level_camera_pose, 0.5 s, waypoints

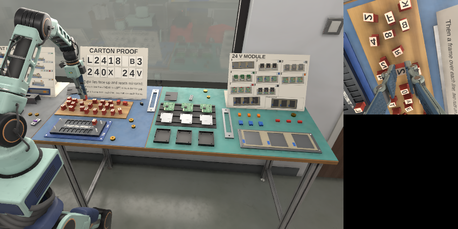R -506 665 1117, 5 100 -2, 11 2 99, 20. Base. Camera 746, -1 59 81, 100 2 0
R374666529505600498511502599020 B500500500

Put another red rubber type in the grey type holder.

R387667495519597487512511599011
